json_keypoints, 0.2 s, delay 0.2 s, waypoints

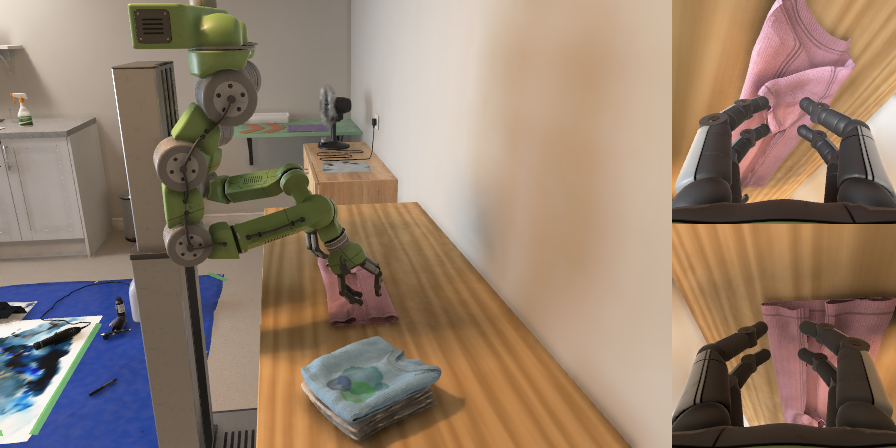R 393 -151 71, 48 -1 -88, -87 11 -48, 34, tips 18 -25 147, 18 25 146, -18 24 147, -18 -25 147. L 336 134 74, 44 -1 -90, 81 43 40, 33, tips 19 24 146, 18 -25 147, -18 -25 147, -18 25 147. Base. Camera 168 -1335 688, 11 93 -34, 99 -12 -1
{"right": {"points": [335.3, -149.4, 176.7, 416.4, -154.1, 84.4, 369.2, -148.0, 58.5], "thumb": [18.4, -25.2, 146.6], "index": [18.4, 25.0, 146.4], "middle": [-18.4, 24.5, 146.6], "ring": [-18.4, -24.9, 146.5]}, "left": {"points": [283.0, 135.0, 181.2, 357.8, 145.6, 84.2, 314.7, 122.8, 63.0], "thumb": [18.6, 24.5, 146.5], "index": [18.4, -24.7, 146.9], "middle": [-18.4, -25.0, 146.6], "ring": [-18.4, 24.8, 146.7]}, "base": [0.0, 0.0, 0.000]}

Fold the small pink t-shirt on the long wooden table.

{"right": {"points": [339.6, -149.9, 213.2, 405.2, -157.6, 109.3, 355.2, -143.2, 91.2], "thumb": [18.4, -25.9, 146.4], "index": [18.4, 25.7, 146.0], "middle": [-18.4, 25.8, 146.4], "ring": [-18.4, -25.3, 146.7]}, "left": {"points": [296.7, 128.5, 217.3, 357.5, 135.9, 110.7, 308.8, 120.6, 95.3], "thumb": [18.5, 24.7, 147.1], "index": [18.4, -24.4, 147.2], "middle": [-18.4, -24.8, 147.4], "ring": [-18.4, 25.5, 146.3]}, "base": [0.0, 0.3, 0.000]}
